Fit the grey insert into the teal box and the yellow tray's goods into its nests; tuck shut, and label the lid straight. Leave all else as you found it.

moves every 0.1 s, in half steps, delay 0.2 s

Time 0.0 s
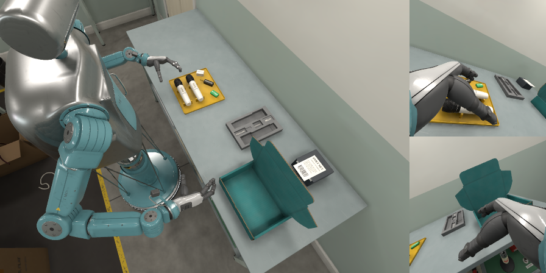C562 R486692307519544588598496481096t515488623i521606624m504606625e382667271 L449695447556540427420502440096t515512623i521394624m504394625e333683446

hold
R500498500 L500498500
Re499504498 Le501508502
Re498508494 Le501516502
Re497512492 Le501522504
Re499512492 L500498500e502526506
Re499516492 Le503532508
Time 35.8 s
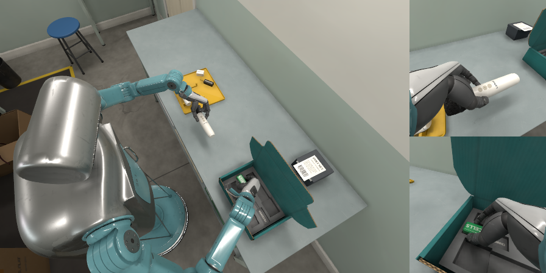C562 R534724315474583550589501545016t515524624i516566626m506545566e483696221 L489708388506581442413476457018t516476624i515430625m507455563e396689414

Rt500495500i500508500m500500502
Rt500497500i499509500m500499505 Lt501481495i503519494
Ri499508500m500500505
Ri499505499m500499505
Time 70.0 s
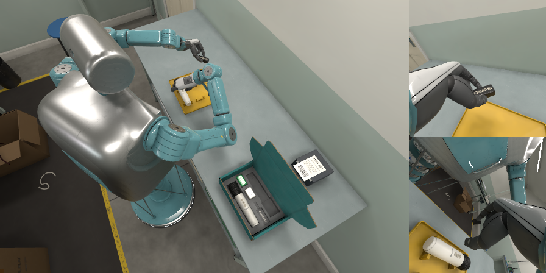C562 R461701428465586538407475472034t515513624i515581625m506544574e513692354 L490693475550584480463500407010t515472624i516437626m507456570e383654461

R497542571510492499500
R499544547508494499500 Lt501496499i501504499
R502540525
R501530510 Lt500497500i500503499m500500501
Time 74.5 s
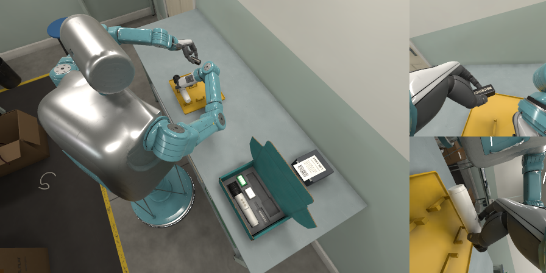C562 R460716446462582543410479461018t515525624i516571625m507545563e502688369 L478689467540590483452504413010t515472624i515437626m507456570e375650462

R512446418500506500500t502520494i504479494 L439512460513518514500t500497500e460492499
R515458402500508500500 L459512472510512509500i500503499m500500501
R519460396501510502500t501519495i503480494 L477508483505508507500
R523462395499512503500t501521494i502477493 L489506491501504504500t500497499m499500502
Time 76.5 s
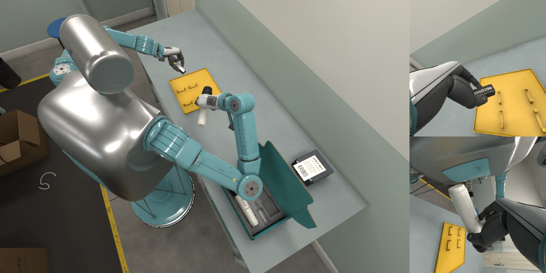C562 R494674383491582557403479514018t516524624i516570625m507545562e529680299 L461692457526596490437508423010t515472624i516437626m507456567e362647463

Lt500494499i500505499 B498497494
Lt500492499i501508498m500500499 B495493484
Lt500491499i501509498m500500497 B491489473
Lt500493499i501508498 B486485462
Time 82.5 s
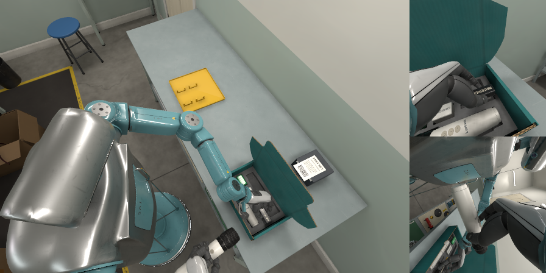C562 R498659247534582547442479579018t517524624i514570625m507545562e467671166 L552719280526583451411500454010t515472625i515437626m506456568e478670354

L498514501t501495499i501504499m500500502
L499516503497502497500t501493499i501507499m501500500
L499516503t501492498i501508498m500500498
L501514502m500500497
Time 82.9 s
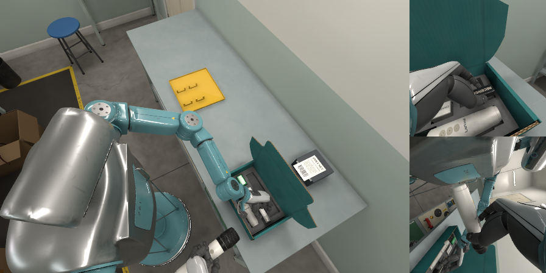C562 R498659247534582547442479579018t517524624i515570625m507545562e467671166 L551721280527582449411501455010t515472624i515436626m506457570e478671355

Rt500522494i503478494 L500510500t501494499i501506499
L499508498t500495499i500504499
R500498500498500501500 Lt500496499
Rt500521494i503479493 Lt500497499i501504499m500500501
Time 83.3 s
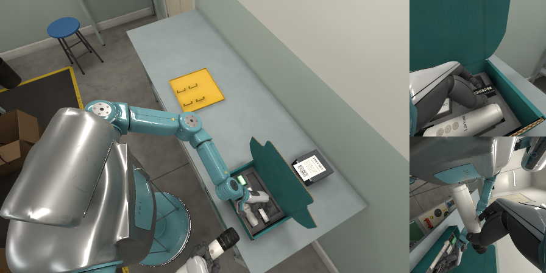C562 R498659247534582547442479579018t517524624i515570625m507545562e467671166 L551724280527581448411501455010t515472624i515437626m507456567e477673355

Rt500520495i503480494 Li501503499m500500502
Rt500519495i503481494 Lm500500503
Ri503482495 Li500504499
Rt500519495 Lt500495500i501506499
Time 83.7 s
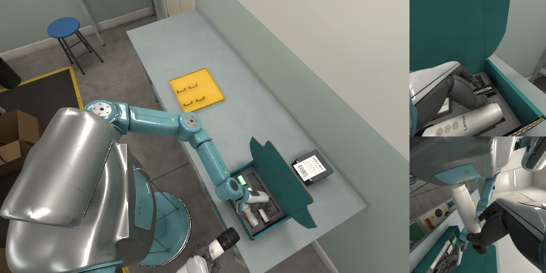C562 R498659247534582546442480579019t516523624i514569625m507545562e467670166 L551724280527581448411501455010t515472624i516436626m507457568e477673354

Re490480484 Lm500500499
Re475452464 Lt500495499
Re468430456 L500502500
Re467424459
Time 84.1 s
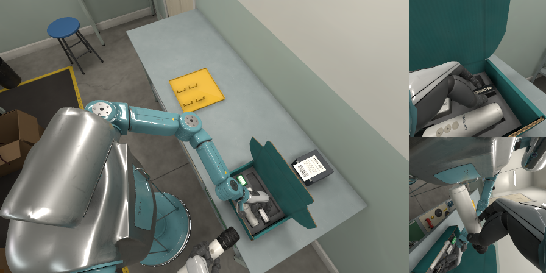C562 R498659247534582546442480579019t516523624i515569625m507545562e467669165 L551724280527581448411501455010t515471625i516436626m507457569e477673355

Re469424466 Lt500496499i500505499
Re472422474 Lt499497500i500504499
R500500500e471422478 Lt499498500m500500501
Re478436486
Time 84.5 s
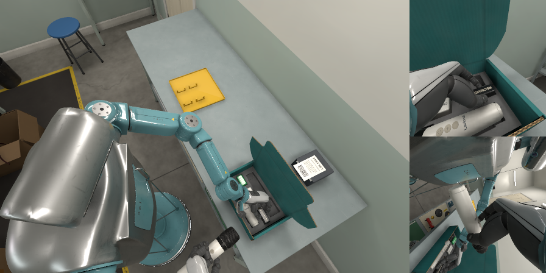C562 R498659247534582546442480579019t516523624i515569625m507545562e460654157 L551724280527581448411501455010t516471624i516436626m507457569e477673355

Li500503499m500500502
hold
Lt499498499m500500502
hold
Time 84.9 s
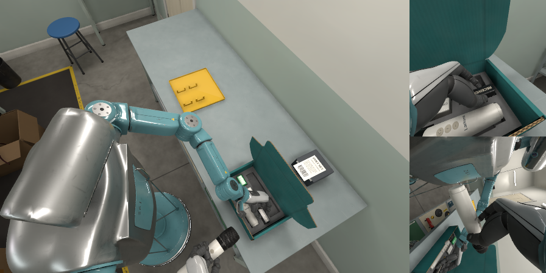C562 R498659247534582546442480579019t516523624i515569625m507545562e456642154 L551724280527581448411501455010t516472625i515436626m507457570e477673355

hold
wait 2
Lt500499500i500501500
Lt500501500i500499500
Lt500502500i500498500
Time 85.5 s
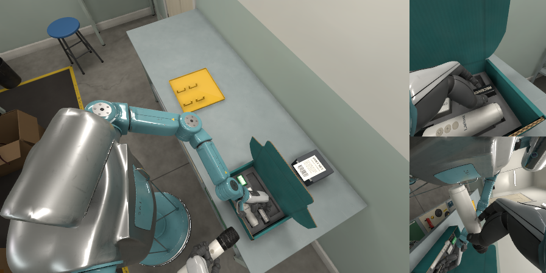C562 R498659247534582546442480579019t516523624i515569625m507545562e456642154 L551724280527581448411501455010t516472624i515436626m507457572e477673355

Lt500503500i500498500
Lt500503500i500497500
Lt500507500i500492500
Rt499520495i503481494 Lt499508500i500491499m500500501
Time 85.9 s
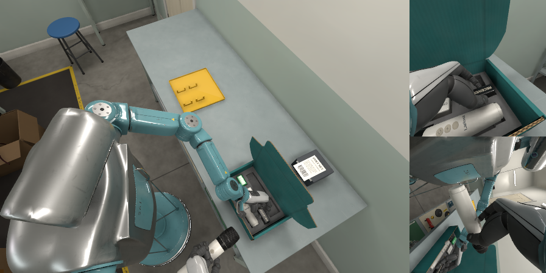C562 R498659247534582546442480579019t516523624i515569625m507545562e456642154 L551724280527581448411501455012t516473624i515435626m507457572e477673355

Lt499508500m500500502
Lt498506500i499499500
R502498499500502500500 Li499502500
R506492504500506500500t503521494i503481494 L500494500i500502500
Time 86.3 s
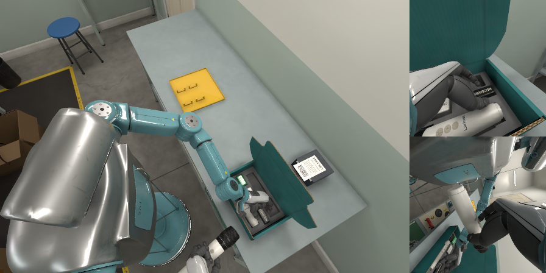C562 R498659247534582546442480579019t514523624i515569625m507545562e456642154 L551724280527581448411501455023t516480624i515426625m507457573e477673355

R510484511500512500500 L500484500
R515476520500520500500 L500470500t499501500
R522468528500526500500t502523494i502479494 L500454500t500498500i500501500e508474512
R528464537502532499500i502478493 L499436503t500495500e512464515
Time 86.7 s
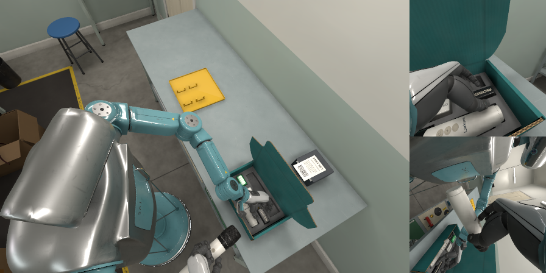C562 R499658248536582544445480581019t514523624i516569625m507545562e458644155 L551723280527581448411501455026t515483624i515427625m507457574e477673355

R533466539502538499500t503524493 L496424508500502500500e512460521
R533476541502540499500t503523494 L492418520504504499500e508458535
R534484543500538500500t503522494i504479493 L485420535506506498500e504456547
R534492543500538500500 L475432555509510495500e494458568
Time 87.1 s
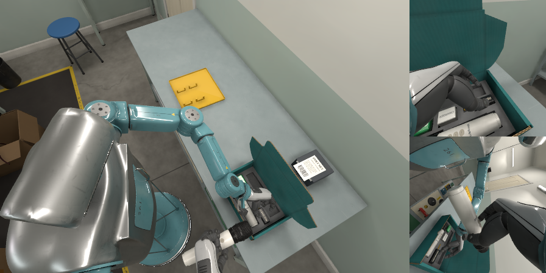C562 R505651254545582536465480591019t514524624i514569625m507545562e468650160 L551710281527581448411501455022t515479624i515428625m507457574e479666358

R536498543502540499500 L467444571513514494500
R536506543501540497500 L459460584516516492500
R536512543499540498500t502524493i503478493 L455470590516518492500
R536518543500540500500 L454480594516518490500e449472596
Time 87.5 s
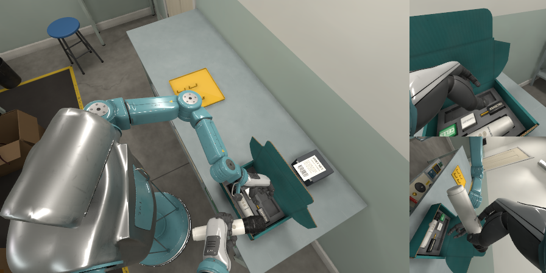C562 R513649263553582522491479597019t515523624i516569625m507545562e481651169 L546696292527583452408507461021t515478624i515428625m507457574e478658371

R536522543502540499500 L455488596518518490500e440474590
R538528542501538497500t502525492i502477492 L455498596518516490500e431480587
R538534542499538498500 L454506592516516490500e424488579
R538540542500540500500t503526492i502476492 L459514584514514491500e424492569
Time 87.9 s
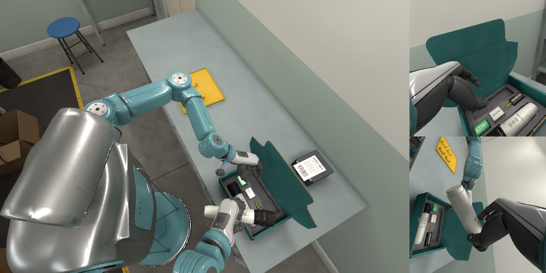C562 R521653271557582506519479596019t515523624i517569625m507545562e493653182 L537691311527587459405518475021t515478624i515428625m507457574e468653391

R538546542500540500500 L465516571510512492500
R540554541499540498500 L475514551506508494500
R540560541499540498500t503524493i503477493 L483512531505506496500
R540566541498538501500 L494506515
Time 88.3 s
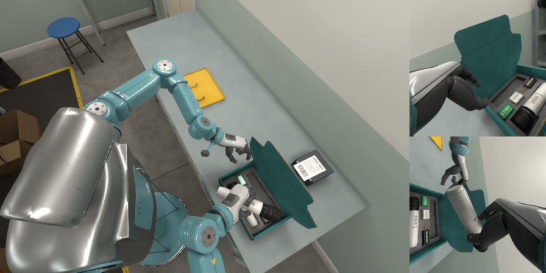C562 R529660279557581490545479587018t515524624i516569625m507545562e501656198 L529693329530589465405527487021t515478624i515428625m507457574e452651406

R540572541498538501500 L499502504
R542580541500538500500t502523494i502479493
R539588539500538500500t502522494
R538594538498534501500
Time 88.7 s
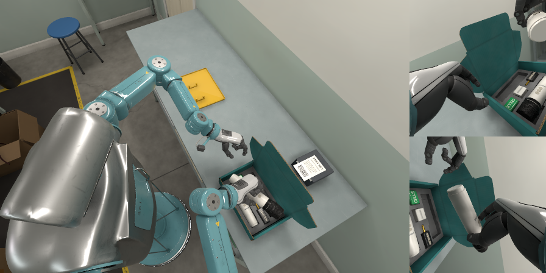C562 R537673288553581474567479571019t515524624i516569625m507545562e504662214 L527695334531589466405529490021t515478624i515428625m507457574e448651409

R538600536498530501500i503480494e486536562
R536602530500524500500t502521494e484534552
R534600524500518500500e481534543
R527590516e480532528
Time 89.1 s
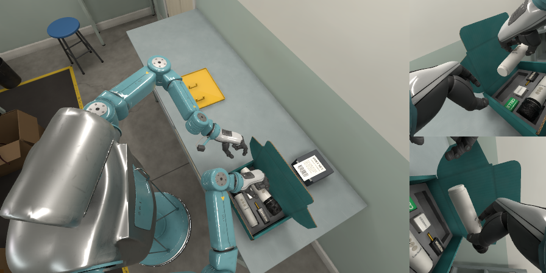C562 R545691295545581462582479553019t516523624i515569625m507545562e502670229 L527695334531589466405529490021t515478624i515428625m507457574e448651409

R520578510501504502500e482526517
R512560504
R507540502
R503522501t501522494
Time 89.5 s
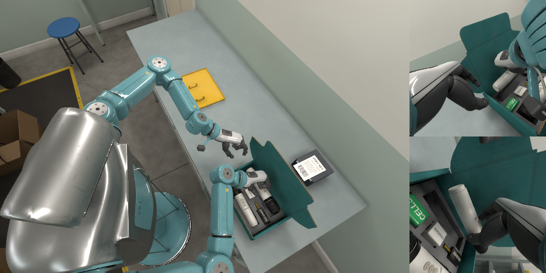C562 R551709300542580458587479545019t516523624i515569625m507545562e499676236 L527695334531589466405529490021t515478624i515428625m507457574e448651409

R502510499
hold
hold
hold
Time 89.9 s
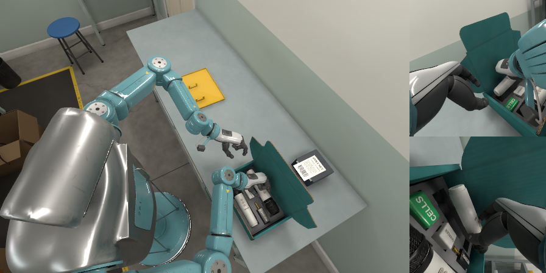C562 R552715300541581458587479545019t516523624i515569625m507545562e497678237 L527695334531589466405529490021t515478624i515428625m507457574e448651409

hold
R500502500
R500506500
R502510499
R502514499
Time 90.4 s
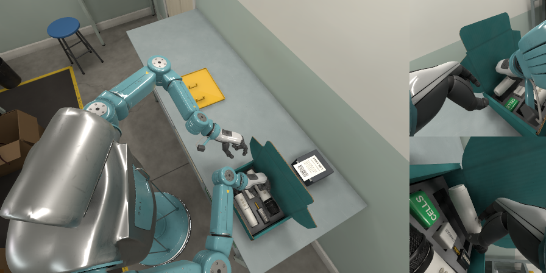C562 R552715300541581458587479545019t516523624i515569625m507545562e497678237 L527695334531589466405529490021t515478624i515428625m507457574e448651409

R504516499500498500500
R504518499
R504518499
R502516499t500522494
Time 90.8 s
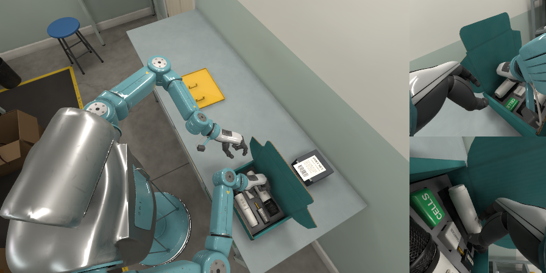C562 R553718300542581458586479546019t516523624i515569625m507545562e497679237 L527695334531589466405529490021t515478624i515428625m507457574e448651409

R501514502
R500512500
R500508500
R500504500
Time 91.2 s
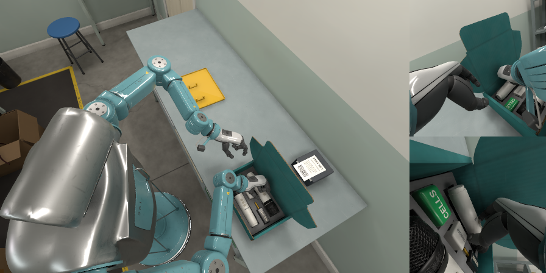C562 R553722300542581459586479546019t515523624i515569625m507545562e496680237 L527695334531589466405529490021t515478624i515428625m507457574e448651409

hold
hold
R499502498t502516496i503485496
Rt501505499i501495499
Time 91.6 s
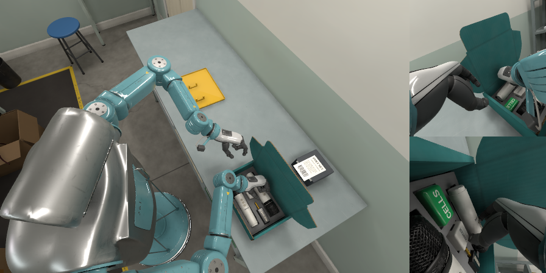C562 R553723300542581458586479546019t514524624i515569625m507545562e496681237 L527695334531589466405529490021t515478624i515428625m507457574e448651409

Rt500499500i499500500
Rt500498500i499500500
Rt500497500i500501500
Rt500497500i500501500
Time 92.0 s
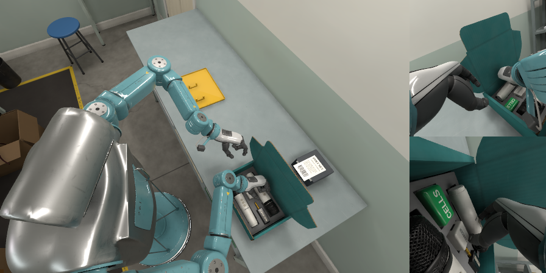C562 R553723300542581458586479546020t514523624i514572625m507545562e496681237 L527695334531589466405529490021t515478624i515428625m507457574e448651409

Rt501497500
hold
hold
Rt502497501
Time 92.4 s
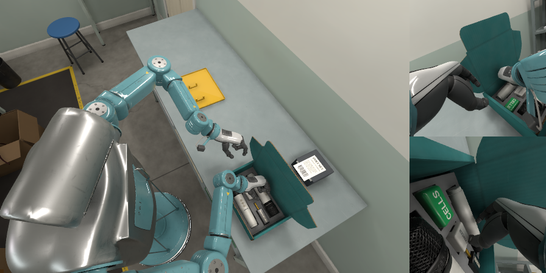C562 R553723299542581458586479546023t513521624i514572625m507545562e496681237 L527695334531589466405529490021t515478624i515428625m507457574e448651409

R500498500
R500490500
R500482500t502498500
R497474499t501500500m500499503
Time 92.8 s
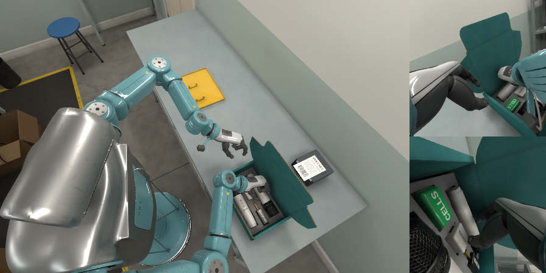C562 R553722299542581458586479546025t514519624i514573625m507545562e496681237 L527695334531589466405529490021t515478624i515428625m507457574e448651409

R497470499t500501500m500499507
R497474499i501501500m500498507
R500482500t500501500m500500506e508488499
R500490500t500501500m500500505
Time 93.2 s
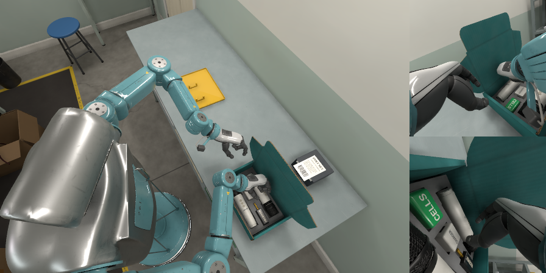C562 R552717299542581459586479546025t515519625i514573625m507544567e497679236 L527695334531589466405529490021t515478624i515428625m507457574e448651409

hold
hold
hold
R497500497499500504500t500506500i500495500m500500501
R493502492496500508500t500512500i500489500
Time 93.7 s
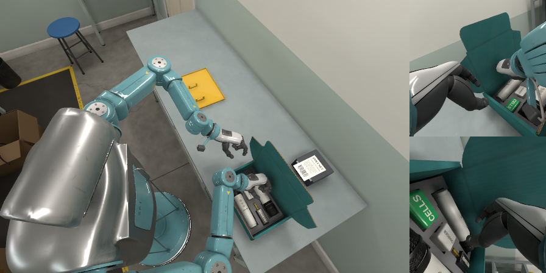C562 R552715299542581459586479546024t515519625i515574625m507543573e498678236 L527695334531589466405529490021t515478624i515428625m507457574e448651409

R488502483494502513500t500512500i500489500
R481502477491502518500t500511500i501489500
R481504475492502520500t501508498i501492498m500500499
R481510477491502518500t500501500i500498500m499500500
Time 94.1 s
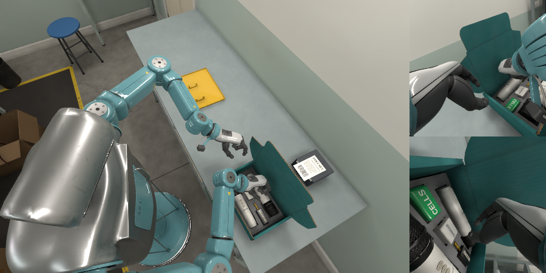C562 R550716297536582456588486546007t515531625i515563625m507543574e498678235 L527695334531589466405529490021t515478624i515428625m507457574e448651409

R488516483494502513500t500502499i500498499
R492520490497502510500t501513495i502487495m500500498
R496524495t500500501i500500501m500501500
R499524498t500502500i500499500
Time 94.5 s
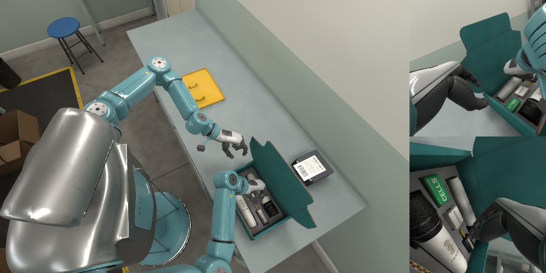C562 R547718292526583451589498545000t516536624i516557624m506543574e498678233 L527695334531589466405529490021t515478624i515428625m507457574e448651409

R502518499t500498501i500503501m500500497
R503512503t500498501i500502501m500500501
R505506502
R508504504i499502501m500500502
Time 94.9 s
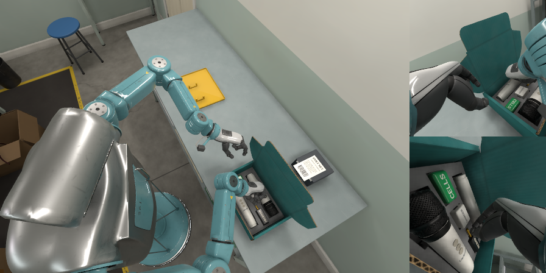C562 R546722292524584451589500545000t516539623i517555624m506544572e497679233 L527695334531589466405529490021t515478624i515428625m507457574e448651409

R508500504
R508500506
R508500506
R506500504
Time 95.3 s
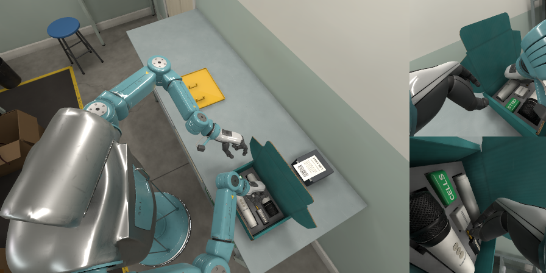C562 R548723293524584451590500545000t515536625i516557625m506544574e497679234 L527695334531589466405529490021t515478624i515428625m507457574e448651409

R505500502
hold
R503500501
Ri500502501
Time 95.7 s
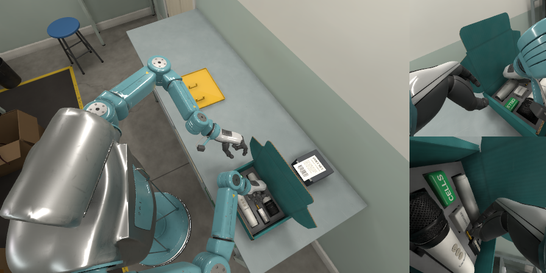C562 R549723293524584451589500545000t515536625i516556625m506544574e497679235 L527695334531589466405529490021t515478624i515428625m507457574e448651409

hold
Rt500500499
Ri499503500
hold
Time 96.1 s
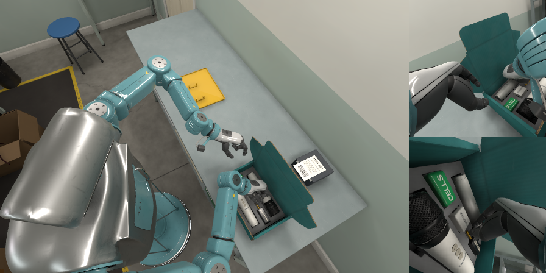C562 R549723293524584451589500545000t515536625i516556626m506544574e497679235 L527695334531589466405529490021t515478624i515428625m507457574e448651409

hold
R497500497t500500501
R494500496
R491502493
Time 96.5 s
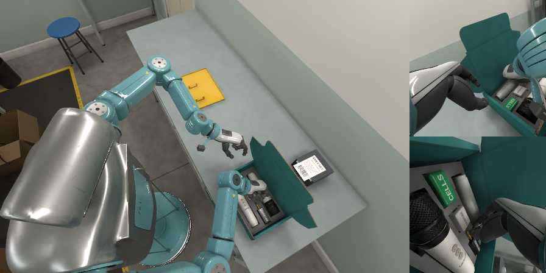C562 R549723293524584451589500545000t515536624i516557625m506544574e497679235 L527695334531589466405529490021t515478624i515428625m507457574e448651409

R488502489i500499500
R489502487
R494502483
R500504483
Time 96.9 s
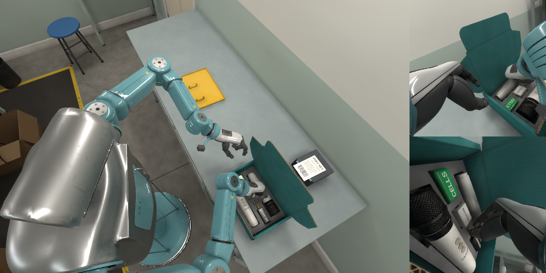C562 R547723292525584451589500545000t515536625i516558625m506544574e497680233 L527695334531589466405529490021t515478624i515428625m507457574e448651409

R503502484e506494485
R504502488
R506502492
R502502495
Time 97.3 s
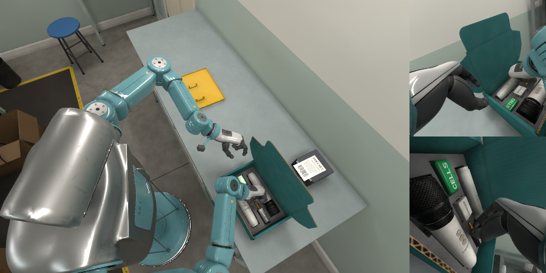C562 R547724288525584451589500545000t515536625i516557625m506544574e497680230 L527695334531589466405529490021t515478624i515428625m507457574e448651409

hold
hold
hold
R499500503t500500499
R498500507
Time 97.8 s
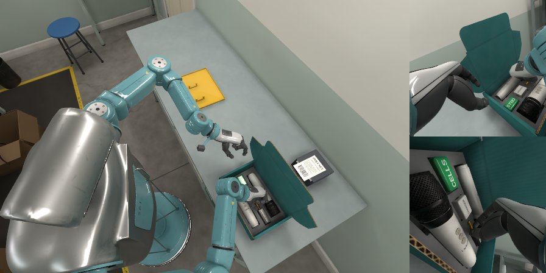C562 R547724287524584451589500545000t515536625i516557625m506544574e497680229 L527695334531589466405529490021t515478624i515428625m507457574e448651409

R494500513
R489500518
R489500523
R489500523t500500501
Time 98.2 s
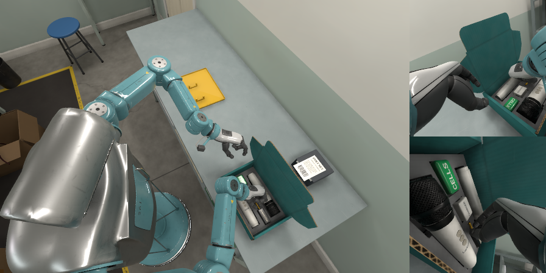C562 R547724289524584451589500545000t515537624i516557625m506544574e497680230 L527695334531589466405529490021t515478624i515428625m507457574e448651409

R490500520
R491500516
R494500513
R496500508
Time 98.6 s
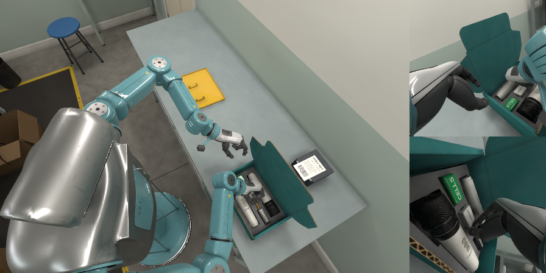C562 R544724294524584451589500545000t515536625i516557625m506544574e497680234 L527695334531589466405529490021t515478624i515428625m507457574e448651409

R498500505
hold
hold
hold
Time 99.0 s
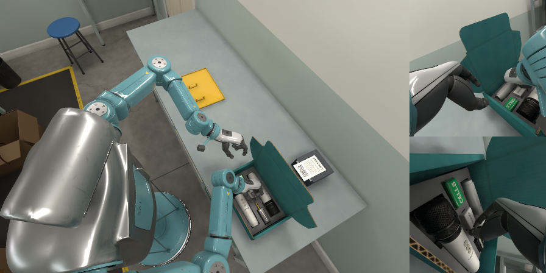C562 R544724295524584451589500545000t515536625i516557625m506544574e496680236 L527695334531589466405529490021t515478624i515428625m507457574e448651409

R501500497
R502500495
R507500489
R509500484
R510500480
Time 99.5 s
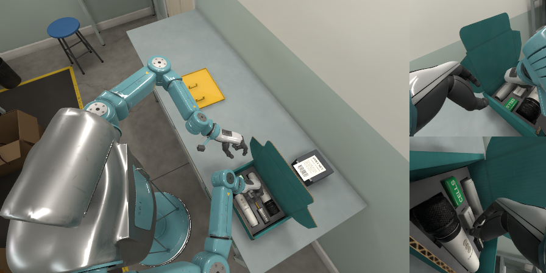C562 R544724295524584451589500545000t515536625i516557625m506544574e496680235 L527695334531589466405529490021t515478624i515428625m507457574e448651409

R510502480
R510502480
R509500482
R507500485
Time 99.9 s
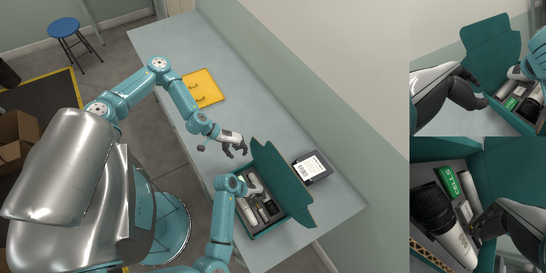C562 R546724291525584451589500545000t515536625i516557625m506544574e497680232 L527695334531589466405529490021t515478624i515428625m507457574e448651409

R505500490
R502500495
hold
hold
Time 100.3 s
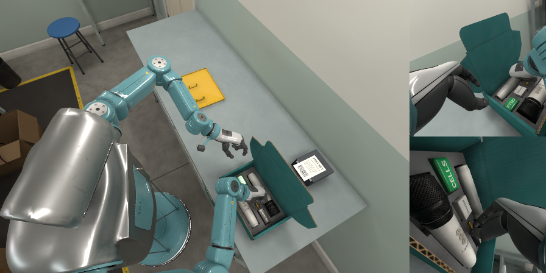C562 R547724288524584451589500545000t515537625i516557625m506544574e497680229 L527695334531589466405529490021t515478624i515428625m507457574e448651409

hold
R499500503
R498500505
R495500510
R493500515
R489500518
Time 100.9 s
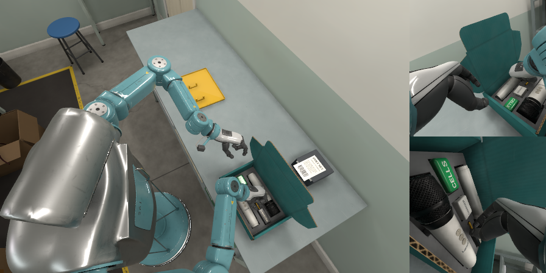C562 R547724288524584451589500545000t515537625i516557625m506544574e497680229 L527695334531589466405529490021t515478624i515428625m507457574e448651409

R490500520
R490500520
R491500516
R493502511
